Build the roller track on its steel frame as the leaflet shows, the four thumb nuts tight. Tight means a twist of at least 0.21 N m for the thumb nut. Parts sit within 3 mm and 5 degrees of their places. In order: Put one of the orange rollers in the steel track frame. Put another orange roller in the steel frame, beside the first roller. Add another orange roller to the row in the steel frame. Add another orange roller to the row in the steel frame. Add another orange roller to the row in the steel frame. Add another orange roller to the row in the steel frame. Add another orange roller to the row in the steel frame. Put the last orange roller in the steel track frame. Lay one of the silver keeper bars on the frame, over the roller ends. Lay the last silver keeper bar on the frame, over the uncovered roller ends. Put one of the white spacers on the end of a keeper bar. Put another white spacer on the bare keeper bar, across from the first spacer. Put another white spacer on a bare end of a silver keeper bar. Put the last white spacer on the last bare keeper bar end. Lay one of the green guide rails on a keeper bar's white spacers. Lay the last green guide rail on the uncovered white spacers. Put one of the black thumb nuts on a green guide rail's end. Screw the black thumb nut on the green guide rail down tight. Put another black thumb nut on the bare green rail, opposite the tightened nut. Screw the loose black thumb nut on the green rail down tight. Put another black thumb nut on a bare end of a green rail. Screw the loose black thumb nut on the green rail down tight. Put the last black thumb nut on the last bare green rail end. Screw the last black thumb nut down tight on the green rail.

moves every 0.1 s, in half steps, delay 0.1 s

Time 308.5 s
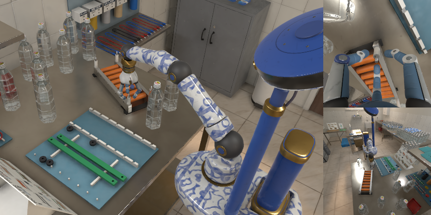C541 R484770579503600498404504526044t500469646i526514646m474514646e536691522

R487436472498484500500
R473460444498478500500
R456486413500470502500
R447500392500464502500
R443510384500460500500
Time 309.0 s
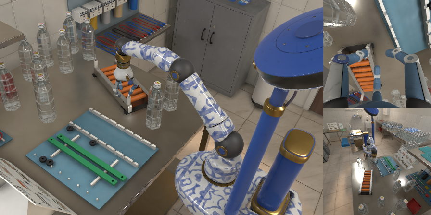C541 R477758565502600499400502505047t500468646i527515646m473516646e537684515

R441518382500456502500
R443524382500452502500
R445526385500452502500
R443530382500452500500
R441532382500452502500
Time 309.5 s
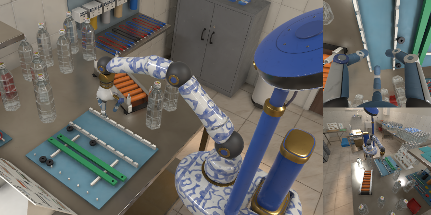C541 R461764534502600500407502464047t500468646i527515646m473516646e532680502

R443534384500452502500
R446536389500456502500
R444540387500458502500
R446540389500464502500
R450542396500470502500
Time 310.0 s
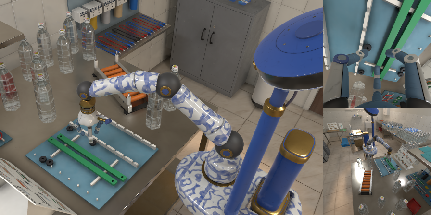C541 R444775501501600501432501427047t500468646i527515646m473516646e521688490

R457544411500476502500
R470538441500484502500
R483526469500492502500
R495512488500496500500
hold
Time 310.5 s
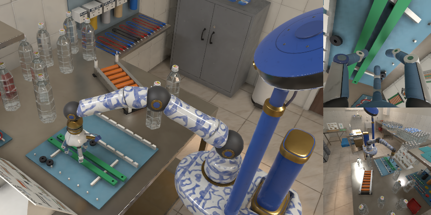C541 R437783487501600501442501418047t500468646i527515646m473516646e514696484

hold
hold
hold
R500512500500500502500
R500524500
R500530500
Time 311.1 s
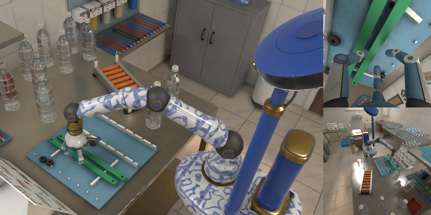C541 R437786487500600500443500418047t500468646i527515646m473516646e514697484

R500528500
R500522498
R500514500
R500506500
R500504500
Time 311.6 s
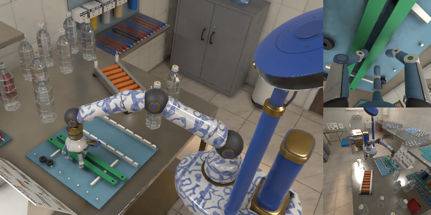C541 R437791486500600500443500418047t500468646i527515646m473516646e513699484

R499502498
R497502495
R498502493
R497502495
hold
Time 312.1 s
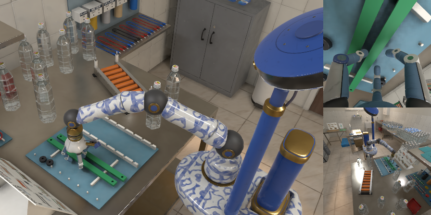C541 R436792485500600500443500418047t500468646i527515646m473516646e512700484

hold
R502502500
R503504503
R503506505
R501506502
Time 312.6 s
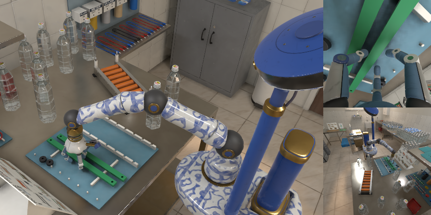C541 R436792486500600500443500418047t500468646i527515646m473516646e512700484

R500504500
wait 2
Rt500502500i498499500m502499500
Rt500508500i493497500m507496500
Rt500512500i490495500m510494500
Rt500504500i493496500m507496500
